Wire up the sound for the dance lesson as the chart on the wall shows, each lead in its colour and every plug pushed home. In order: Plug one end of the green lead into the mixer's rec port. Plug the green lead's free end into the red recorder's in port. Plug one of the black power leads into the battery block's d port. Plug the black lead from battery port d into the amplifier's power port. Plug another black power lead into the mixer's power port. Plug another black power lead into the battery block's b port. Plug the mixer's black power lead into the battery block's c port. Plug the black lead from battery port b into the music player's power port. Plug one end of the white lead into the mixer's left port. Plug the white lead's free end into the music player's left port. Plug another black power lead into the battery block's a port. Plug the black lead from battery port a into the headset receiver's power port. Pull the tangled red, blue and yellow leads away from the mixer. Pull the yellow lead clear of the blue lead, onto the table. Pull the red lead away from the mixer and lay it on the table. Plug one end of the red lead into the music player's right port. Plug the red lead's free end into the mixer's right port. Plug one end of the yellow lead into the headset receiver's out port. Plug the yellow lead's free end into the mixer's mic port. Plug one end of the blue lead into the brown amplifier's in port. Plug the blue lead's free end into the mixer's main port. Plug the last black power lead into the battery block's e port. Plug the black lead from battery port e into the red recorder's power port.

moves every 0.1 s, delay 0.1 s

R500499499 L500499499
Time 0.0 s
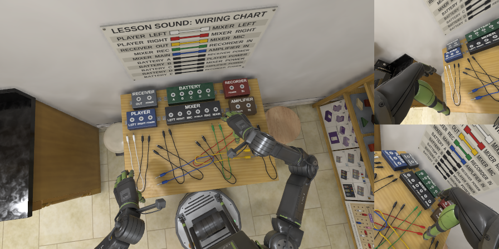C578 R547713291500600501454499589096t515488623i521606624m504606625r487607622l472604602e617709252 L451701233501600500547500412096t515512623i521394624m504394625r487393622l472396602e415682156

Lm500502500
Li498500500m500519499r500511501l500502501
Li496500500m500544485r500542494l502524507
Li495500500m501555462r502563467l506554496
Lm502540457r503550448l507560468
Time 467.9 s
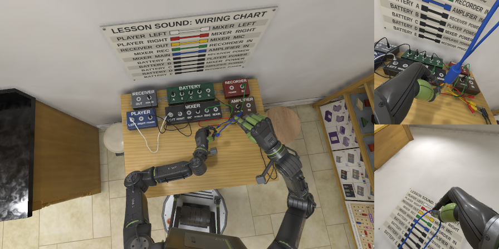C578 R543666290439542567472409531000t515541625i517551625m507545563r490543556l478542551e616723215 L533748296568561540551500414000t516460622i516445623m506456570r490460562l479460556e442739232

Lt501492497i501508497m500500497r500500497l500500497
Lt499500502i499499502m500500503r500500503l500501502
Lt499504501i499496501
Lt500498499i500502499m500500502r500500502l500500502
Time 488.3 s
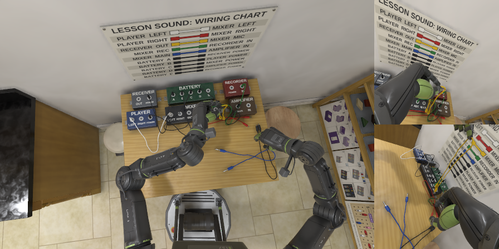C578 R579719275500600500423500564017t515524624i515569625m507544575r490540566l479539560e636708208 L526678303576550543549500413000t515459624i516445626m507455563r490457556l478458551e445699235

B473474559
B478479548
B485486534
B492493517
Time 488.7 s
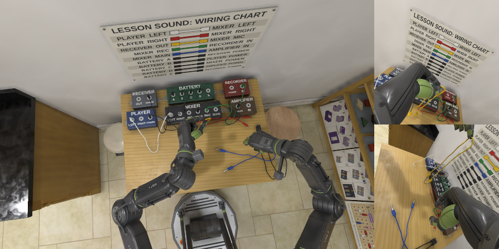C578 R569719272500600500413500549017t515524624i515569625m507544575r490540566l479539560e635708217 L512678290567550555563500423000t515459624i516445626m507455563r490457556l478458551e444700209

hold
hold
R499498499
L501498497500500500500
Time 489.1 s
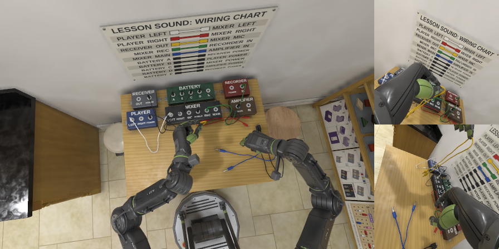C578 R566719272500600500411500546017t515524624i515569625m507544575r490540566l479539560e635708218 L509679289565550557566500425000t515459624i516445626m507455563r490457556l478458551e444700204

hold
hold
hold
hold
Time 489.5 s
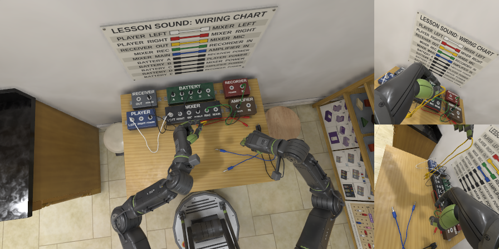C578 R567719272500600500411500546017t515524624i515569625m507544575r490540566l479539560e635708218 L510678288565550557566500425000t515459624i516445626m507455563r490457556l478458551e444699204

hold
hold
hold
hold
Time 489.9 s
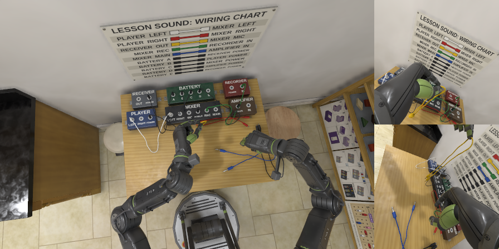C578 R567719272500600500411500546017t515524624i515569625m507544575r490540566l479539560e635708218 L509678288565550557566500425000t515459624i516445626m507455563r490457556l478458551e444699204

hold
hold
hold
hold
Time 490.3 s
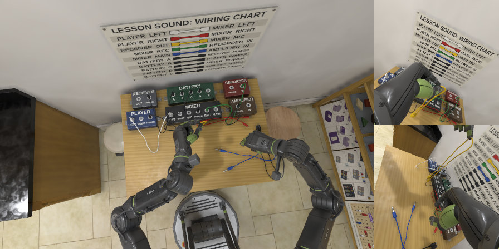C578 R567719272500600500411500546017t515524624i515569625m507544575r490540566l479539560e635708218 L509678288565550557566500425000t515459624i516445626m507455563r490457556l478458551e444699204

hold
hold
L497504486499506503500
L493510473497511505500
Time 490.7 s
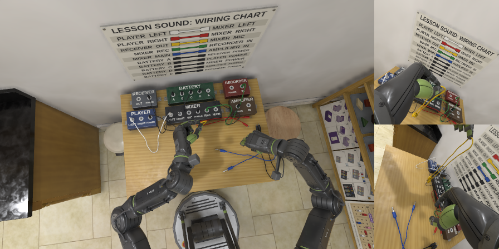C578 R567719272500600500411500546017t515524624i515569625m507544575r490540566l479539560e635708218 L509678288565550557566500425000t515459624i516445626m507455563r490457556l478458551e444699204

L489515464497513506500
L488518459497514506500
L487521457496514506500
L485522459496514506500e469507470
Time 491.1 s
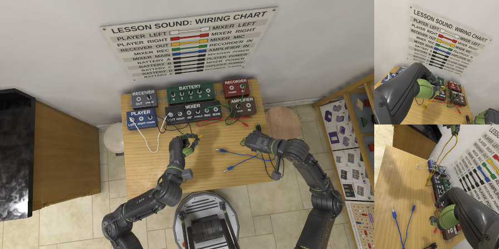C578 R567719272500600500411500546017t515524624i515569625m507544575r490540566l479539560e635708218 L506685274570558543551502414000t515459624i516445626m507455563r490457556l478458551e433703196

L481524462496514506500
L477526465496513506500
L473527470497509505500
L469528474498505504500
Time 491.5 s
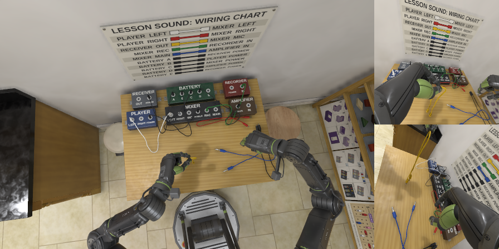C578 R567719272500600500411500546017t515524624i515569625m507544575r490540566l479539560e635708218 L498696257571566525533500406000t515459624i516445626m507455563r490457556l478458551e420707182

L467530479499502504500
L466530482499501504500
L466531484498502504500
L466532485498502504500
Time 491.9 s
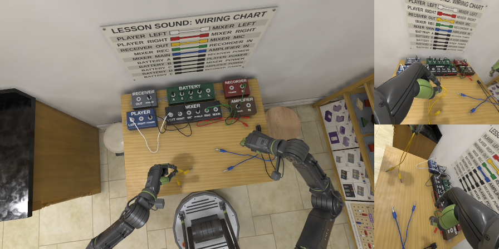C578 R567719272500600500411500546017t515524624i515569625m507544575r490540566l479539560e635708218 L484710247567571521529501404000t515459624i516445626m507455563r490457556l478458551e410709163

L466533486499501504500
L467534486499501504500
L469534487499501504500
L469535487499501504500
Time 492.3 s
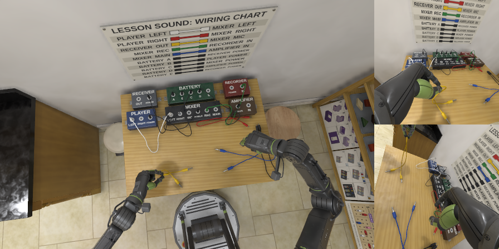C578 R566719272500600500411500546017t515524624i515569625m507544575r490540566l479539560e635708218 L469725241564575518527500404000t515459624i516445625m507455563r490457556l478458551e405705145

R501499499 L470536488499501504500
L471537488498501504500
L472538489498501504500
L473538489499501504500
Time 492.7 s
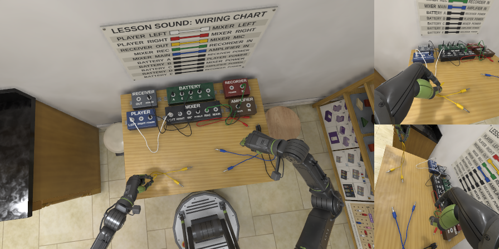C578 R567719272500600500411500546017t515524624i515569625m507544575r490540566l479539560e635708218 L455741236559579516525500403000t515459624i516445625m507455563r490457556l478458551e403700134

L473539489499501504500
L474540490499501504500
L476541491499502504500
L478539491499502504500
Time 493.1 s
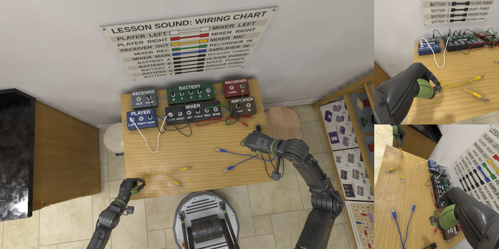C578 R567719272500600500411500546017t515524624i515569625m507544575r490540566l479539560e635708218 L443759232555583513524500403000t515459624i516445625m507455563r490457556l478458551e403700131

L483530493499501505500
L489520495499501505500e501504503
L495509497e500501503
L499502499
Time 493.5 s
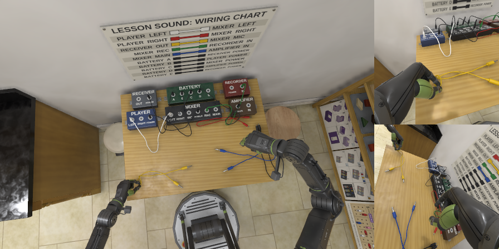C578 R566719272500600500411500546017t515524624i515569625m507544575r490540566l479539560e635708218 L435773229550586511522500402000t515459624i516445625m507455563r490457556l478458551e404703131

hold
hold
hold
hold
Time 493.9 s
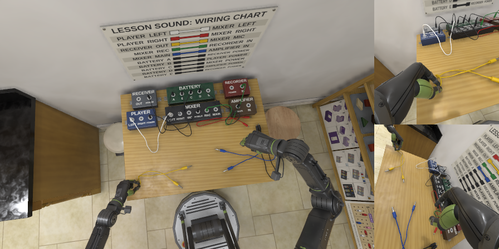C578 R567719272500600500411500546017t515524624i515569625m507544575r490540566l479539560e635708218 L435774229549586511522500402000t515459624i516445625m507455563r490457556l478458551e404703131

L502499500
L503499501
hold
hold
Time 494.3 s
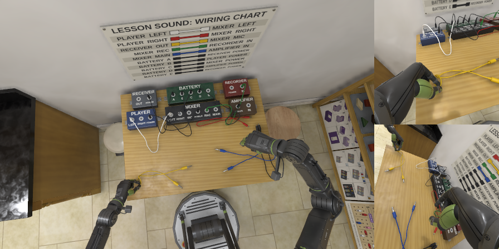C578 R567719272500600500411500546017t515524624i515569625m507544575r490540566l479539560e635708218 L435774230549586511522500402000t515459624i516445625m507455563r490457556l478458551e404703131

hold
L494499501
L488501503
L484502505
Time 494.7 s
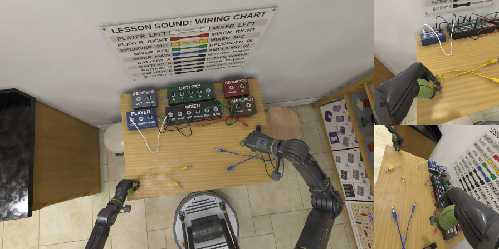C578 R567719272500600500411500546017t515524624i515569625m507544575r490540566l479539560e635708218 L433774230549587511522500402000t515459624i516445625m507455563r490457556l478458551e404704132

L481503506
L479502506
L480503505
L485502504
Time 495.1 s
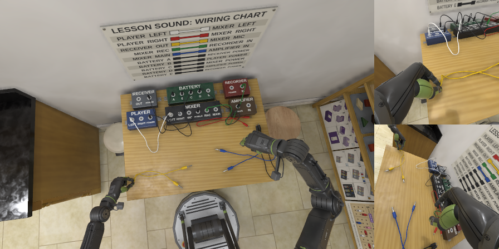C578 R567719272500600500411500546017t515524624i515569625m507544575r490540566l479539560e635708218 L425775233549586511522500402000t515459624i516445625m507455563r490457556l478458551e404706133

L491501503
L495499501
hold
hold
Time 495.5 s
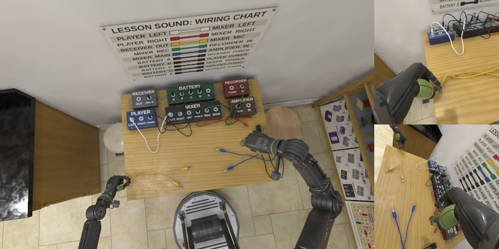C578 R566719272500600500411500546017t515524624i515569625m507544575r490540566l479539560e635708218 L421776234549586511522500402000t515459624i516445625m507455563r490457556l478458551e405708134

hold
R501498499t500504500i499496500 Lt501485495i502514495
R501496499 Lt501493497i501507497m500500502r500501502l500501501
R501495499i500495500 Lt500507499i500494499m500501507r500502506l501502505
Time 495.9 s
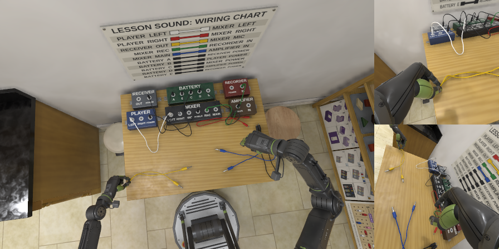C578 R567719272500600500411500546014t515526624i515568625m507544575r490540566l479539560e635708218 L421776234549586511522500402000t515459625i516445625m507455563r490457556l478458551e405708134

R500494499t500503500i500495500 Lt500517500i499484500l501503506
R500494499t500503500i500496500 L499497499t500519500i499483500m499501508l501502506
R501494499t500503500i500498500 L497493499i499488501r500500502
R501494500t501503500i501496499m499500499r500500499l500500499 L495488498t500505500i500496500r500500502
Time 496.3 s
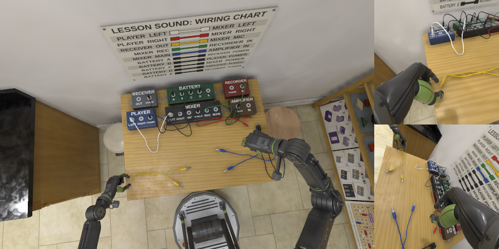C578 R566717272500600500411500546008t515530624i515562625m507544575r490540566l479539560e635708219 L420776234549586511522500402017t515475624i515430625m506457572r490459562l479461558e405708134

R501494500t500501500i500499500m499500500 L493484498m500500502r500500502l500500502
R501495500t500503499i500495499m500500499 L491480497r500500502
R501496501t500500501i500502500m500500501 L490477497t500494500i500505500r500500503
R501499501i500502500m500500501r500500501l500500501 L494474499500501500500t500495500i500510500
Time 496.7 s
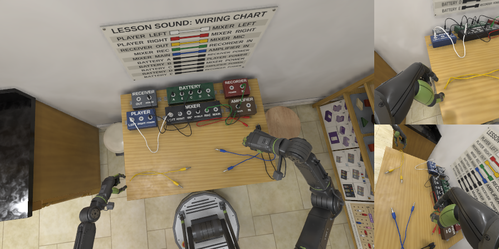C578 R566715272500600500411500547003t515533624i516559625m506544574r490540565l479539559e634707220 L417768233549587511522500402020t515478624i516428625m506457574r490459565l479461560e404704133

R501503501t500499501m500500501 L499470502500503501500t500495500
R501505501m500500499 L503461505500507502500t500496500i500505500
R501505500m500500499 L505451507500511502500t500496500i500502500
R502504500500499500500 L506444509500514503500t500496500
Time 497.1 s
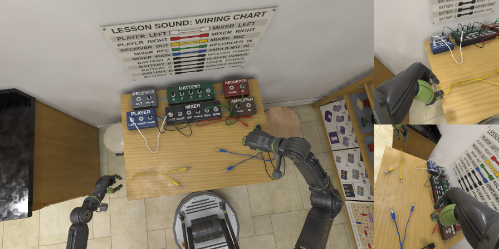C578 R566716273500600500411500546005t515532625i516561625m506544575r490540566l478539560e634707220 L416754234548587507514500401009t515471624i516437625m506457574r490460566l479461560e403700132

R502504500 L507440511499517503500t500497499i500505499m500500499r500500499l500500499
R501504500 L508443512499517503500t499500500i499500500m500499500e501499532
R501504500 L507449511500515503500t499500500e502497534
R501503500 L506460508501512503500
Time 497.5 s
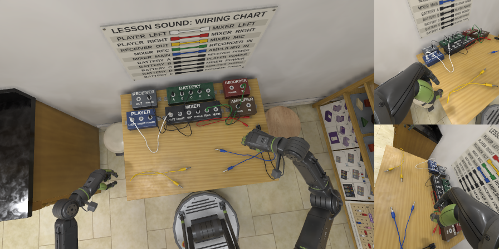C578 R566718273500600500411500546005t515532625i516561625m506544574r490540566l478539560e634708219 L419729239544590496490500400006t515469624i516439625m506456574r490460566l478461559e403699141

R501502500 L505471505500510502500t500499500r500500501l500500501
L503484502
hold
hold
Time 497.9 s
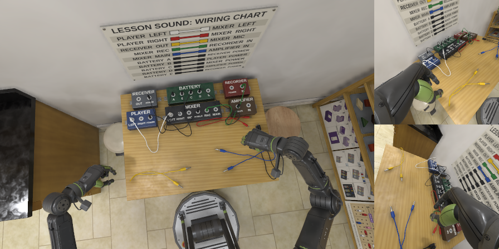C578 R567719274500600500411500546005t515532625i516561625m506544574r490540566l478539560e634708219 L420719241541591491479499402006t515468624i515438625m506456574r490460566l478461560e404698151

hold
L501499499
R502499499
R503499499
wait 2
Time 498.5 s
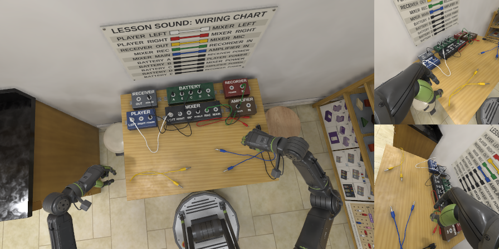C578 R567719274500600500411500546005t515532625i516561625m506544574r490540566l478539560e634708219 L420719241542590491479499402006t515468624i515438625m506456574r490460566l478461560e404698151

hold
B502504504
B508515515
B515529530
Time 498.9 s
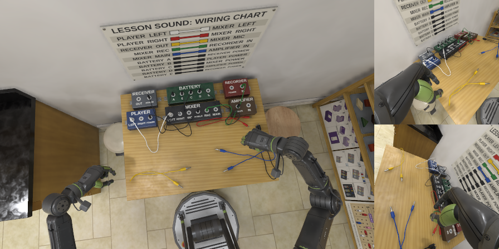C578 R565719274500600500411500545005t515532625i516561625m506544574r490540566l478539560e633708219 L419719240541591491480499402006t515468624i515438625m506456574r490460566l478461560e403698150

B521539541
B523543545
B521540541
B515530530
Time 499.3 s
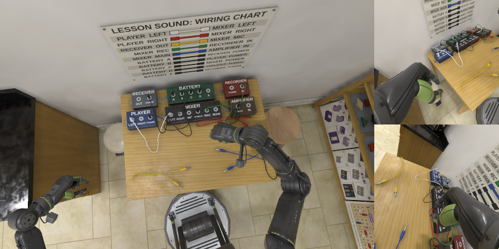C578 R528719282501600500406501533005t515532625i516561625m506544574r490540566l478539560e606708234 L387720230543590496492499400006t515468624i515438625m506456574r490460566l478461560e386698140

B507514515
hold
R511500500
hold
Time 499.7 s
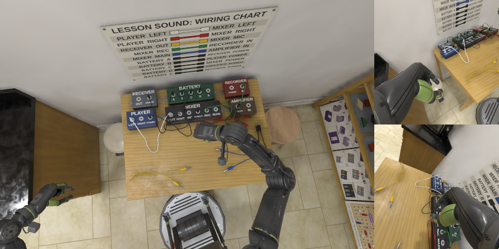C578 R518719282500600500405500530005t515532625i516561625m506544574r490540566l478539560e594708239 L379719225542591498496500400006t515468624i515438625m506456574r490460566l478461560e377697132

hold
hold
hold
hold
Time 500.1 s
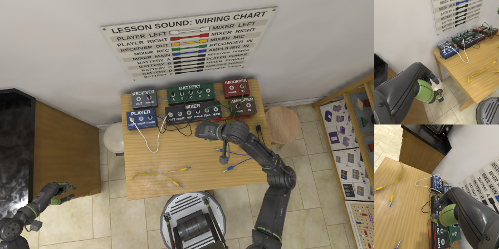C578 R517719283500600500405500530005t515532625i516561625m506544574r490540566l478539560e593708240 L379720226543590498496499400006t515468624i515438625m506456574r490460566l478461560e378698134

hold
hold
R501505502504497499500
R499512505509495498500
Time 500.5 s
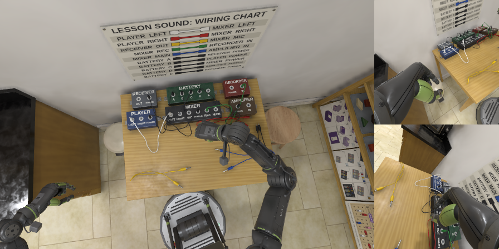C578 R518719283500600501404500529005t515532625i516561625m506544574r490540566l478539560e593708240 L379719225542591498496500400006t515468624i515438625m506456574r490460566l478461560e378698133

R498519506514492497500
R500524507518490496500
R500530509521488497500
R501535511523487497500
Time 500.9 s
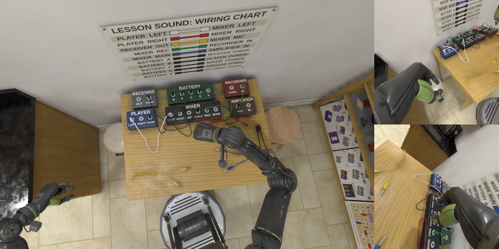C578 R517729287504597523401500516005t515532625i516561625m506544574r490540566l478539560e595711237 L379719225543590498496499400006t515468624i515438625m506456574r490460566l478461560e378698134

R501538512524487498500
R501540512524487500500
R501542511524487501500
R502544511523487502500
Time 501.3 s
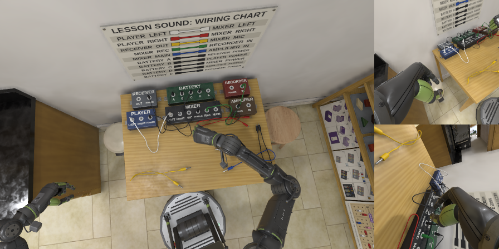C578 R517746294498583556400500496005t515532625i516561625m506544574r490540566l478539560e601718230 L379719225543590498496499400006t515468624i515438625m506456574r490460566l478461560e378698133

R502542509519489503500
R502538508515492503500
R501531505511495502500
R501524503507497501500
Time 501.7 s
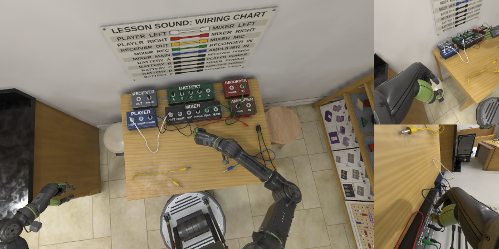C578 R517763299486566574402500481005t515532625i516561625m506544574r490540566l478539560e604724222 L379719225543590498496499400006t515468624i515438625m506456574r490460566l478461560e378698134

R501519501504498501500
R500513500
R500507499
hold
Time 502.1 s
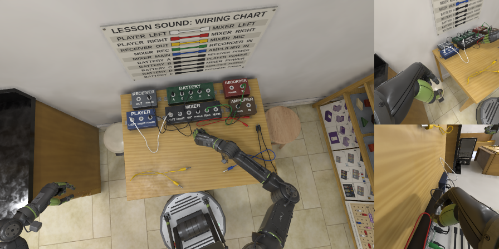C578 R517770300483562577402500479005t515532625i516561625m506544574r490540566l478539560e603727221 L379719225543590498496499400006t515468624i515438625m506456574r490460566l478461560e378698134

R501499499
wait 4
R500499500
hold
R500499499500499500500
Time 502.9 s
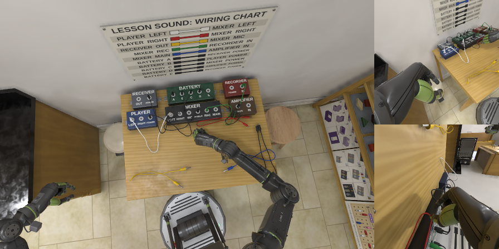C578 R517771300483562577402500479005t515532625i516561625m506544574r490540566l478539560e603727221 L379719225543590498496499400006t515468624i515438625m506456574r490460566l478461560e378698134

hold
hold
R499502504
R498506509
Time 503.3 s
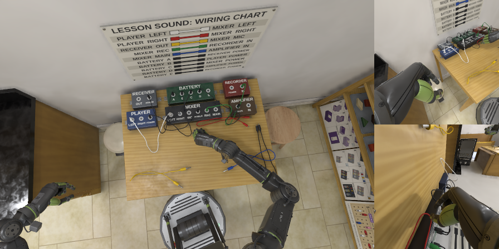C578 R516771300483562577402500478005t515532625i516561625m506544574r490540566l478539560e603727221 L379719225543590498496499400006t515468624i515438625m506456574r490460566l478461560e378698134

R498509512
R498511514
R497510513
R498509511
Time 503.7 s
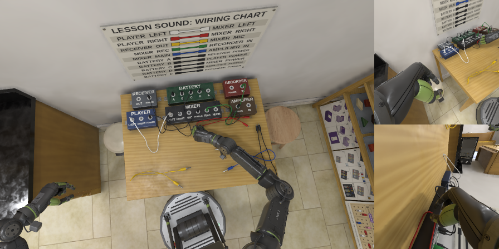C578 R515775306482562577403500478005t515532625i516561625m506544574r490540566l478539560e599728224 L379719225543590498496499400006t515468624i515438625m506456574r490460566l478461560e378698134

R499506508
R500504505
hold
hold
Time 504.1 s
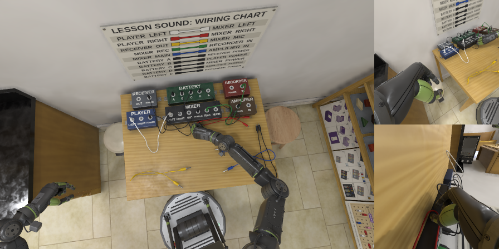C578 R514778309482562577403500478005t515532625i516561625m506544574r490540566l478539560e594730225 L379719225543590498496500400006t515468624i515438625m506456574r490460566l478461560e378698133

hold
Rt500506500i500497501
hold
Rt500506499i500495500
Rt500506500i501493500
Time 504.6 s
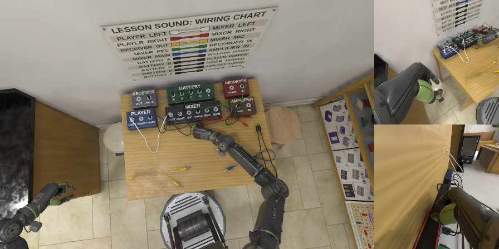C578 R514778309482562577403500478000t515537625i516559626m506544574r490540566l478539560e594730225 L379719225543590498496499400006t515468624i515438625m506456574r490460566l478461560e378698133

Rt500505500i501494500
Rt500505500i501493499
Rt500507499i501492498
Rt500508499i501492498
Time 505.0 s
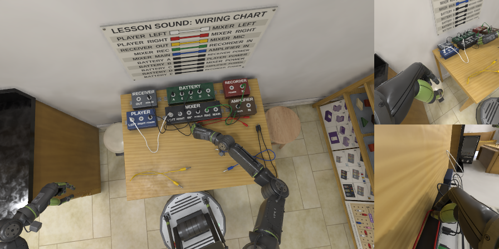C578 R514778309482562577403500478000t515540626i516554626m506544574r490540566l478539560e594730225 L379719225543590498496499400006t515468624i515438625m506456574r490460566l478461560e378698134

Rt500506498r500500499l501500499
Rt501510496i502488496m500500498r500500498l501500498
Rt501517494i503482493m500500497r500500497l501500497
Ri503483493m500500497r500500497
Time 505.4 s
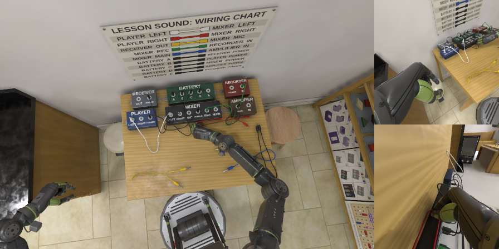C578 R514778309482562577403500478000t516540625i517551625m506544573r490540565l479539559e594730225 L379719225543590498496499400006t515468624i515438625m506456574r490460566l478461560e378698134

Rt501518494m500500497r500500497l500500497
Rm500500497r500500497
Rm500500497r500500497l500500498
Rm500500497r500500497l501501498
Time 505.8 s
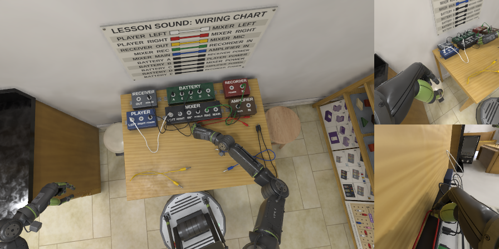C578 R514778309482562577403500478000t517541626i519550625m506544569r490540561l479539555e594730225 L379719225543590498496499400006t515468624i515438625m506456574r490460566l478461560e378698134

R501498499t500519493i501484493m500500497l501501498
R501490499m500500497r500501497l500501498
R500480497i502483493m500500497l500500498
R500471496499500499500l500501498
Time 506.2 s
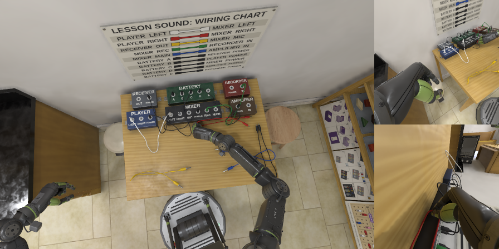C578 R514775309482562577402500478000t515542625i517551626m506544565r491540558l479541553e595730225 L379719225543590498496499400006t515468624i515438625m506456574r490460566l478461560e378698134

R500466495m500501498r499501499l500501499
R500463495499500500500
R498464495r499501499
R494466494499500500500r500502499
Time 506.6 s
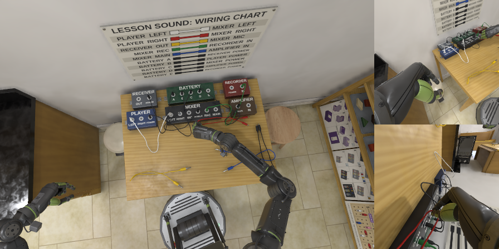C578 R514761307483563576402500478000t515541625i517551625m506545563r490541557l479542551e599724227 L379719225543590498496499400006t515468624i515438625m506456574r490460566l478461560e378698134

R489466493
R484469491499500500500
R479472490
R476476489499500500500
